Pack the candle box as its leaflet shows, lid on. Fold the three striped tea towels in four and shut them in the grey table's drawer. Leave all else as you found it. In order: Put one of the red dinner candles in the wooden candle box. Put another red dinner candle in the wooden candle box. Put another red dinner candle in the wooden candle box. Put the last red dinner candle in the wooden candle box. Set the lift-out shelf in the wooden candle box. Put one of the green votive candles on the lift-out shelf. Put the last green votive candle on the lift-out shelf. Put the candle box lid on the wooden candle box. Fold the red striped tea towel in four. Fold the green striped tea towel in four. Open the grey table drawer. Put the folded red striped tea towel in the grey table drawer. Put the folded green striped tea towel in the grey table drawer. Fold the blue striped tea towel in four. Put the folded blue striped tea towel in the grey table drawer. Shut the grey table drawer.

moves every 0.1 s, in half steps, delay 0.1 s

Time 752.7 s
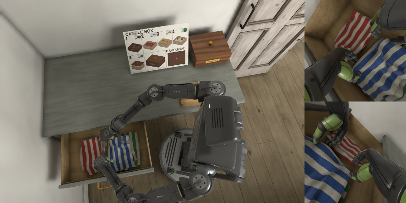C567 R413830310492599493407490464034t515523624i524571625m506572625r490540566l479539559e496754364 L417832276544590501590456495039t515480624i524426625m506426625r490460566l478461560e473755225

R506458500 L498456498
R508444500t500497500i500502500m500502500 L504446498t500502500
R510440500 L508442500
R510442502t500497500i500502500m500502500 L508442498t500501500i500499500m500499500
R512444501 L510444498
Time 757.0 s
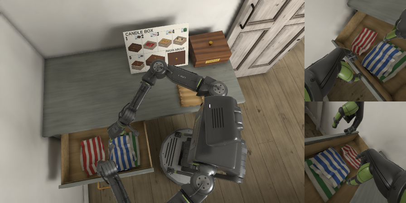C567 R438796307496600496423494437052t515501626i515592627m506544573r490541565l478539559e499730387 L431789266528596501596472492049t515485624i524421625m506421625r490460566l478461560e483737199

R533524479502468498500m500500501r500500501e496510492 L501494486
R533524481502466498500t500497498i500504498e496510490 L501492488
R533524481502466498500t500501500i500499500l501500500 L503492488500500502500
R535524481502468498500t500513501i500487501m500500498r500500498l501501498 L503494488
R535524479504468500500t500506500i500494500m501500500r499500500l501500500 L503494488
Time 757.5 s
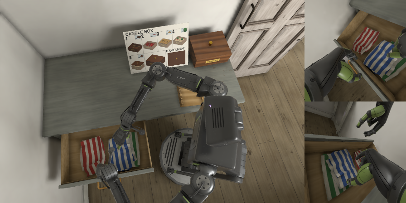C567 R447804301499600497446497416047t515504625i515589626m506544574r490541566l479539559e499735385 L431788262528596501596473492049t515485624i524421625m506421625r490460566l478461560e485736196

R535526479504466500500m500500501 L503492488500500502500
R533528479502466498500t500501499i500499499m500500501r500500501l500500501 L503492486
R527534481502470498500t500511499i500488499m500500498r500500498l500500498 L503494486
R525542483502476500500t500503500i500496500m500500499r501500500l500500499 L503494488
R519552483500480500500i500502500m500500501l500500501 L501494488500500502500
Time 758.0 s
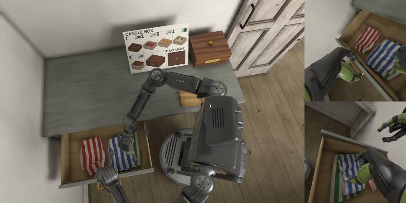C567 R455813295500600500473500404031t515515624i515577625m506544573r490540565l479539558e498744381 L431787258527596502596473492049t515485624i524421625m506421625r490460566l478461560e488735193

R515558485500480500500t500498500i500504500r500500501l500500501 L503492488
R515560485500482500500m500500501e501544472 L503494488
R515560485500484500500i500499500 L503494488
R513554485500484500500t500501500 L503494488500500502500
R511544488498486500500t500502500i500499500 L502492490
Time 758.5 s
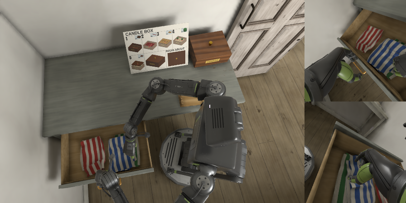C567 R459830290501600500489500401034t515513624i515581625m506544574r490540566l479539559e499757373 L432786254525597502596475492049t515485624i524421625m506421625r490460566l478461560e490735191

R510532494498490502500t500501500 L502494494
R506518498500494502500 L502496498
R504506500
R504500500
hold
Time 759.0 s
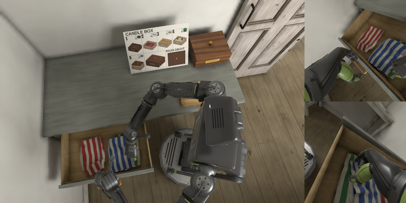C567 R460835289500600500495500400033t516514624i515580625m506544574r490540566l479539559e500761371 L431785253525597502597475492049t515485624i524421625m506421625r490460566l478461560e491735190

hold
R502500502
R502502500
R502506500
R502510500
R502514500
R502514500
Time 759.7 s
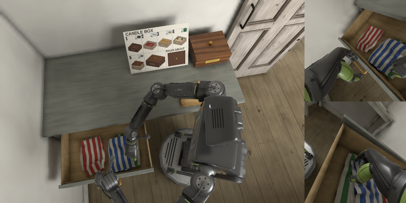C567 R460838289500600500495500400033t516514624i515580625m506544574r490540566l479539559e500763370 L431786253525597502596475492049t515485624i524421625m506421625r490460566l478461560e491735190

R502514498
R502516498
R502514498
R500512500
R502508502
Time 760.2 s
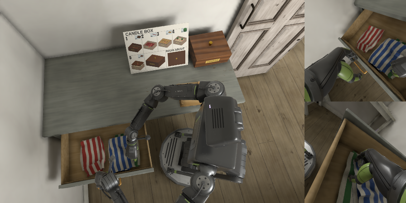C567 R460843288500600500495500400033t516514624i515580625m506544574r490540566l479539559e501766367 L431786253525597502596475492049t515485624i524421625m506421625r490460566l478461560e491735190

R502504502
hold
R502498500
Ri499499500
hold
R502498502
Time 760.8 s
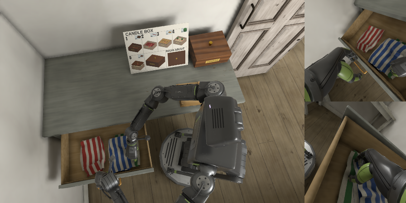C567 R460844288500600500495500400033t516514624i515580625m506544574r490540566l479539559e502767367 L431786253525597502596475492049t515485624i524421625m506421625r490460566l478461560e491735190

R502500502
R502504502
R502506502i500500501
R502508502
Re498498492 L502498500
Rt499500500 L502498500
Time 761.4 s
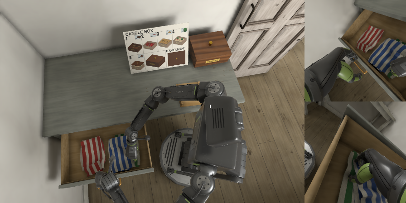C567 R460844288500600499495499400032t515514624i515579626m506544574r490540566l479539559e502767367 L432785253525597502597475492049t515485624i524421625m506421625r490460566l478461560e491735190

hold
Ri500501500
Ri501501500
R502504504t500500501
R502500502t500498501i501504500
Ri500504500
R504502498t500495500i500506500
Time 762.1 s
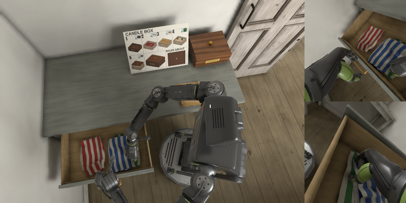C567 R459844288500600499494499400034t515513625i516580626m506544574r490540566l479539559e501767367 L432786253525597502596475492049t515485624i524421625m506421625r490460566l478461560e491735190

R504502496i500506500
R504502496t500493499i500508499
R504502496i499508499
R504502496t500493499i500509499
R502500496i500508500
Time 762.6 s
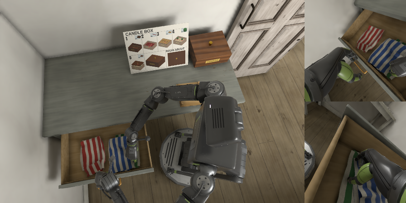C567 R460844287500600500495500400045t515506624i515587625m506544574r490540566l479539559e501767366 L432785253525597502596475492049t515485624i524421625m506421625r490460566l478461560e491735190

R502500496t499494500i500509500
R504500494t499497500
Ri500506500e504510494
R502500496t500501500
R502500496t501499501i501504500
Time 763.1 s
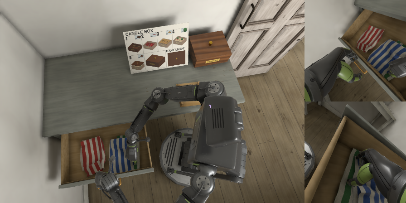C567 R459844286500600500494500400054t514501624i515596625m506544574r490540566l479539559e502768364 L432785253525597502596475492049t515485624i524421625m506421625r490460566l478461560e491735190

R502500496e506512490
R504500496t500496500i500504499e508516492
R504500496t500496500e506512492
R504502494t500494499i500505499e504512490
Rt500494499e504512490
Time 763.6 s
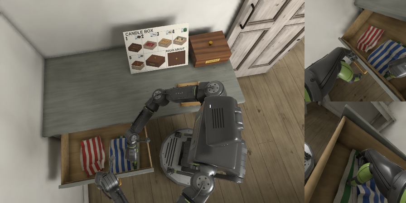C567 R460845284500600500495500400059t515497625i515599624m506544574r490540566l479539559e503771363 L432786253525597502596475492049t515485624i524421625m506421625r490460566l478461560e491735190

R502500498
Ri501501501
hold
R502500500i500499500
Rt500502501
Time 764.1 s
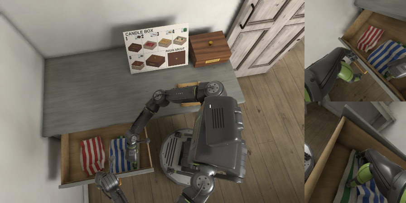C567 R459845284500600499495499400064t515493624i515600626m506544574r490540566l479539559e503771363 L432785253525597502597475492049t515485624i524421625m506421625r490460566l478461560e491735190

R502500500t500510502i500493502m500500499r500500499l500500499
R502496502t500519502i500486502m500500497r500500497l501500497
R502488504t501526501i501477502
R502476504t501523500i501478501m500500497r500500497l501501497
R502464504t501512499i501488499m500500497r500500497l501500498
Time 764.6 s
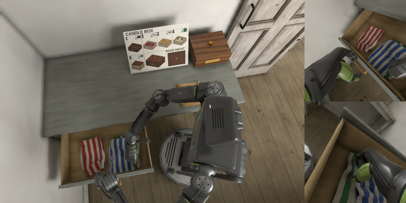C567 R460842284500600500495500400027t516518626i516577628m506544571r490540563l479539556e503770364 L431786253525597502596475492049t515485624i524421625m506421625r490460566l478461560e491735190

R502456510500504500500t499479498i499519497m500500502r500500502l500500502
R503450514500508500500t499497499i499498497m500500502r500499503l500499503
R503448516500510500500t499493499i499505498m500500504r500500502
R503450520500510500500t500492499i500508499r500500502l500500502
R503450520500510500500
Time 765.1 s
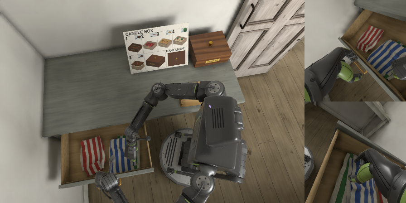C567 R460829287500600500488500401038t515510625i515583626m506544574r490540565l479539559e501763373 L432785253525597502596475492049t515485624i524421625m506421625r490460566l478461560e491735190

R503450520500512500500t500497500i500503500
R503450520500512500500t500498500i500501500
R503450520500510500500t500501500i500501500
R503454518500508500500t500499500i500501500
R505462516500508498500i500502500
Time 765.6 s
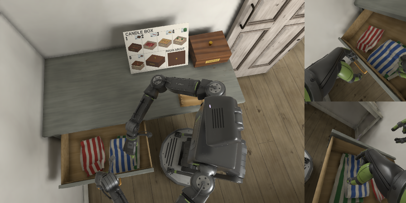C567 R460816292500600500478500403048t515504625i515591626m506544574r490540566l479539560e501756381 L432785253525597502596475492049t515485624i524421625m506421625r490460566l478461560e491735190

R502474512t500505500i500495500m500500499r500500499l500500499
R502484506500502500500t500501500i500498500m499500500r499500500l501500500
R502492502t500508500i500493500m500500499r500500499l500500499
R502496502t500498500i500501500m500500501r500500501l500500501
hold
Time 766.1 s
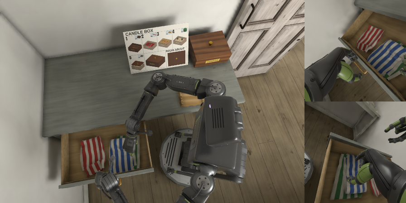C567 R460812294500600500475500403041t515509625i515586626m506544574r490540565l479539559e501754383 L432785253525597502596475492049t515485624i524421625m506421625r490460566l478461560e491735190

hold
R504492504500504500500e498488504 L508500498502498502500t500499500m500501500
R504484508500506500500i500502500 L514506491506496504500
R506470512500510500500t500505500i500496500m500500499r500500499l500500499 L523514481510492504500t501492500i500504500m500503500l501500499
R511458516500514500500t500502500i500498500r500501500 L533522475514486505500t500495500i500505500m500505500l501500500
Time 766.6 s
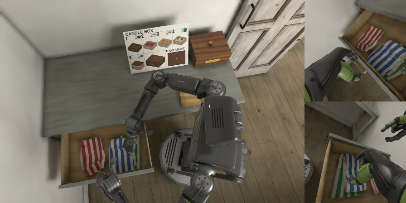C567 R461809295501600500471500404046t515505625i515589626m506544575r490540566l479539560e501750385 L434788251523597507597477494046t515483624i524422625m506422625r490460566l479461560e495736186

R513450521500518500500t500507500i500494500r500500499 L541528468518484507500t500496500i500505500m500505500
R513444525500520500500t500501500i500499500r500500501 L547532464520482509500t500498500i500502500m500502500
R513440525500522500500t500506500i500494500r500500499 L548534462522480509500t501488498i499505499m500505498r500500498l500499498
R513440525500522500500t500498500i500502500m500500501r500500501 L547536464522480509500t500496500i500505500m500505500r500500501l500499500
R511444528500520500500t500504500i500496500m500500499r500500499 L543538470522482509500t500497500r500500501l500500501
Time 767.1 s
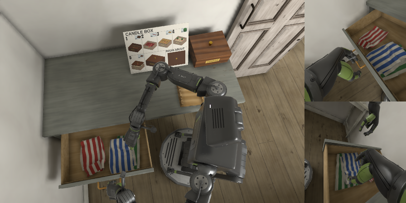C567 R464794302500600500453500412037t515511625i515583626m506544574r490540566l478539559e504742394 L445797242512595529599485508028t516473623i523430625m506430624r490460565l479460558e516735174

R509448532500520500500t500498500i500502500m500500501r500500501e511466524 L539542476522482509500t499500501i500503501m500503501
R508456540500520500500e517468531 L533546485520480509500t500498500i500504500m500505500
R504462546498520502500m500500501 L528552491520480509500t500497500i500505500m500505500
R502468552498520502500 L526554497522480509500t500496500i500506500m500505500
R502472556498520502500 L524554499522480509500t500491500i500505500m500505500
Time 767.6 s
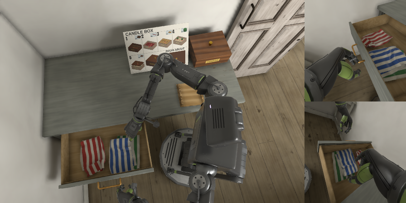C567 R465783313499600498436498423039t515510625i515585626m506544575r490540567l478539559e510735404 L453811238496587549597491523020t515471624i524436626m506436625r490460566l479461560e525733171

R500476556498520504500 L524550499520482507500t500496500i500506500m500505500
R500478554498518504500 L522548499520482507500t500497500i500506500m500505500
R500476554496518502500 L518550503518484507500t500497500i500506500m500505500
R498476556496518502500 L514554509516484507500i500506500m500505500
R500480550498516502500 L509546516512488507500t500496500i500506500m500505500
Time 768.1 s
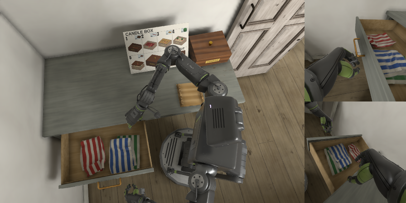C567 R464776328495600496423494436039t515510625i515585626m506544575r490540567l478539559e520733414 L458826239482576562593492536005t515464624i524445626m506444625r490460566l479461560e521738172

R500484540500512502500 L503534520508494504500t500496500m500505500
R501486534500510502500e521488517 L501528518t500496500i500503499e492536508
R501486530498510502500e523488517 L501528518502498502500t500496500e500540506
R501484536498512502500 L501536520502496502500t500498500i500501500e497550512
R502482542498514502500 L497538526502496502500t500492497i499505499m500505498r500500499l500500499e493554516
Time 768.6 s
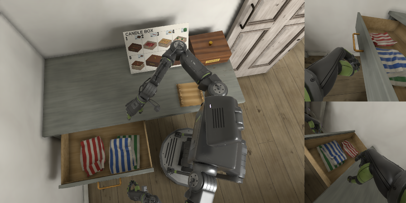C567 R464772338493600495417491445039t515510625i515585626m506544575r490540567l478539559e527731420 L458835245478573565592492539000t515460625i524449626m506449626r490460566l479461560e518748175

R501486534498512502500 L499530522t502482492i497510496m499510495r500500497l500500497
R501490522498508502500 L501520514502498500500t502477489i496512494m499512493l501500497
R501494512 L500508506t501486495i498507497m500506497r500500497l501499497
Lt501496499i499503499m501501499r500500497l501499497
Lt500501500i500501500m501499500r500500497
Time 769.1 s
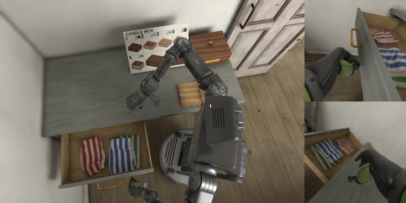C567 R463770343491599495414489451039t515510625i515585626m506544575r490540567l478539559e531730422 L457841248477572566591492540000t515457623i524450625m506451625r490460562l479460556e516755177

Lr500500497l500500498
Lt500499499r500499498l500499498
L500498508l500500499
L499498514l500500501
L499498518r499499501e502514504
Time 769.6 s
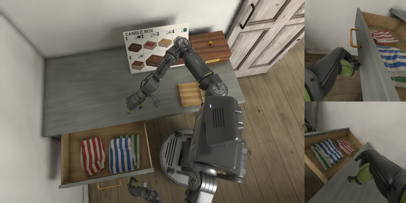C567 R463771343491599495414490451039t515510625i515585626m506544575r490540567l478539559e531730422 L457841249477572566591492540000t515458623i524450626m506450625r490459559l479460554e516755178

L499498518e504516504
L501498522e500516506
L499498524
L497498534500502500500i500502499
L494498548
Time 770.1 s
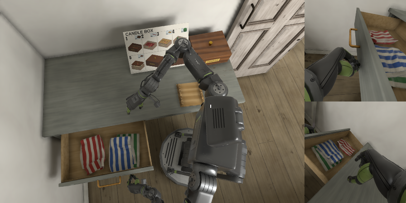C567 R463770343491599495414490451039t515510625i515585626m506544575r490540567l478539559e531730422 L456841254477572565591492541000t515458623i524450626m506450625r490459560l479460555e516759179

L494498556m500501500
L494498556
L494496554t500497500
L494496554
L492498556
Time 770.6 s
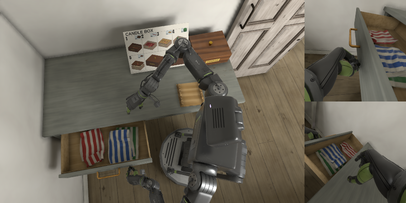C567 R463771343491599495414490451039t515510625i515585626m506544575r490540567l478539559e531730422 L453841267477572565591492541000t516458624i524449626m506450625r490459560l479460555e511767186

L492498556i499503499e475528531
L494496556t500498499e475526533
L494496554e477526533
L494498554e479526535
L494498554e480526537
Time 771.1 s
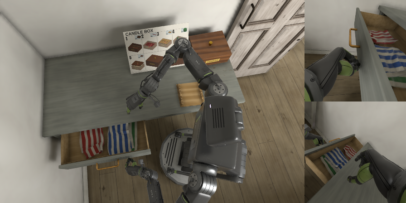C567 R463771343491599495414490451039t515510625i515585626m506544575r490540567l478539559e531730422 L451841281477572566591492541000t516458624i524449626m506450625r490459560l479460555e505774194

L492498554
L494498556
L494496554
L492496554
L492496554
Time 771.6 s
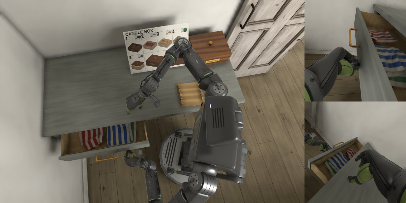C567 R463771343491599495414490451039t515510625i515585626m506544575r490540567l478539559e531730422 L448841294477572565591492541000t515458624i524450626m506450625r490459560l479460555e501781204

L492496556e480518545
L494496554e478514545
L494496554
L494496554
L492496554
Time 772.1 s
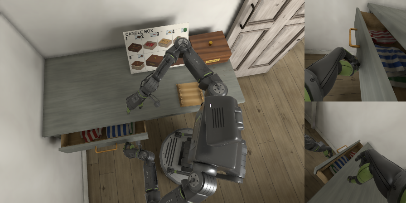C567 R463771343491599495414490451039t515510625i515585626m506544575r490540567l478539559e531730422 L446841308477572565591492541000t515458624i524449626m506450625r490459560l479460555e496785215

L492496554
L492496554
L494496554e484506549
L494496554
L492496554
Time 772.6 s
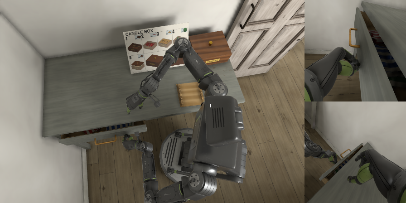C567 R463770343491599495414490451039t515510625i515585626m506544575r490540567l478539559e531730422 L443841321477572565591492541000t515458624i524449626m506450625r490459560l479460555e493788228

L492496552
L494496552
L494496552
L494496546e492498544
L496496536e491496534
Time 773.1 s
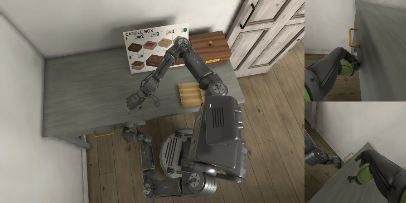C567 R463770343491599495414490451039t515510625i515585626m506544575r490540567l478539559e531730422 L441841334477572565591492541000t516458624i524449626m506450625r490459560l479460555e492789240

L499496524
L501496518
L499498514
L500498512
L500496510
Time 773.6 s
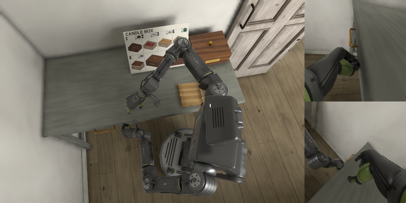C567 R463770343491599495414490451039t515510625i515585626m506544575r490540567l478539559e531730422 L440841338477572566591492541000t516458624i524449626m506450625r490459560l479460555e491789244

L500496508
L502496508
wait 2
L502498510
L500498512
hold
L503496514
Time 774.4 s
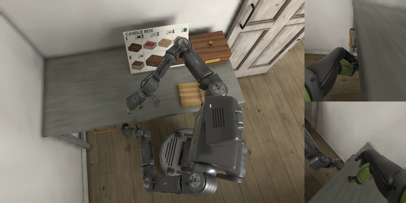C567 R463770343491599495414490451039t515510625i515585626m506544575r490540567l478539559e531730422 L440841338477572565591492541000t515459624i523451625m506450625r490459560l479460555e491789245

hold
Lt500497499
Li500501500
hold
Lt500497499
L504496506t500497499m500501499
L506496498
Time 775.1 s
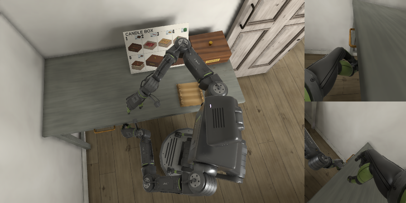C567 R463771343491599495414490451039t515510625i515585626m506544575r490540567l478539559e531730422 L440841338477572565591492541000t515459624i524450626m506451625r490459560l479460555e491790245

L509494478i500501499
L514494455e500496454
L517492437e501492440
L517490431i501497501e507492434
L519484435496500500500t499499499m500499500r500501501l500501501e507488438
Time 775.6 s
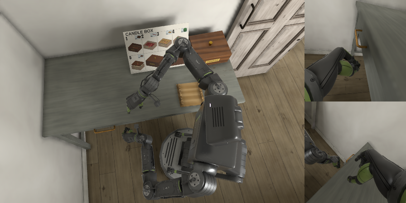C567 R463770344491599494414489451039t515510625i515585626m506544575r490540567l478539559e531730422 L443839326477572566591492540000t515459624i524451625m506451625r490459560l479460555e492788232

L519474439492500502500t499503500i501493501m500495501r500500502l500500502e502484446
R502498500 L522464447488500503500t499511501i500492500m500488501r500499503l500500503
L522458449486500501500t499506501i501492500m500492501r500499503
L522454451484500501500t500512500i500485499m500487500r500500502
L522452451484500503500t500503500i500493500m500496500l500500501
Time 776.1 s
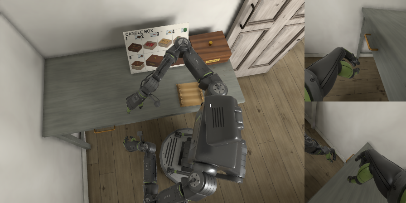C567 R463770343491599494414489451039t515510625i515585626m506544575r490540567l478539559e531730422 L449830311476579557591498541013t514468624i525441626m506439626r490458564l478460558e492783219

L522452453484500503500t501512500i499486500m500488500r500501501e493472468
L522450455484500501500t501504500i499496500m500496500l501501501
L524446457486502501500t501511500i500489500m500489500r500501501
L524444463486504501500t500503500i500497500m500497500r500501501
L523442467486504501500t500509500i500491500m500492500
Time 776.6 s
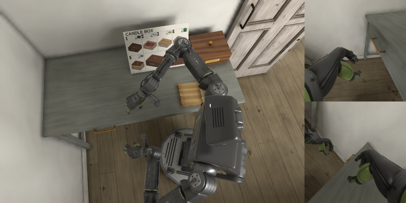C567 R463770343491599494414490451039t515510625i515585626m506544575r490540567l478539559e531730422 L456816298475586545591505540038t515480624i524426626m506426626r490460565l479461559e491776210

L523440469488506500500t500504500i500497500m500497500e489468480
L525438469488506500500t500508500i500493500m500493500e487464481
L525440471488506500500t500504500i500497500m500496500e489468484
L521446475490506500500t500506500i500494500m500494500e492472488
L519454477490504500500
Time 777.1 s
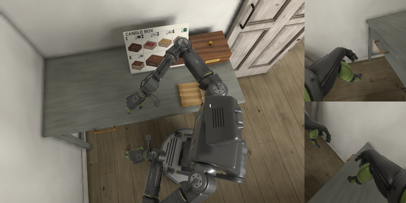C567 R463770343491599495414490451039t515510625i515585626m506544575r490540567l478539559e531730422 L462800290477590537593510534053t515488624i524419626m506419626r490460566l479461559e489767205

L513466483492502500500m500497500
L510480490
L506490496
hold
hold
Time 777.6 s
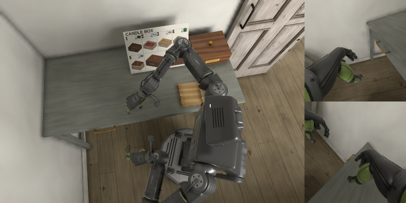C567 R463770343491599495414490451039t515510625i515585626m506544575r490540567l478539559e531730422 L464795287477591534594511533059t515490624i524416626m506416626r490460566l479461559e488765204

hold
hold
hold
hold
hold
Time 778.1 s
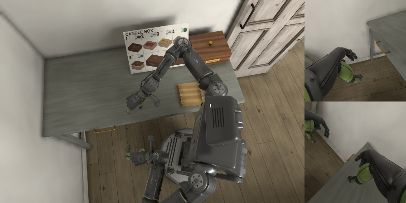C567 R463770343491599495414490451039t515510625i515585626m506544575r490540567l478539559e531730422 L464795287477591534594511533059t515490624i524416626m506416626r490460566l479461559e488765204

hold
hold
hold
hold
hold
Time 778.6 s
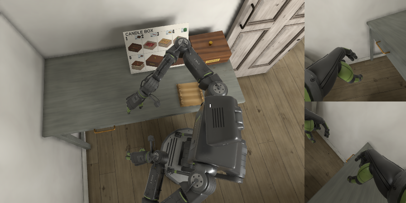C567 R463770343491599495414490451039t515510625i515585626m506544575r490540567l478539559e531730422 L464795287477591534594511533059t515490624i524416626m506416626r490460566l479461559e488765204

done
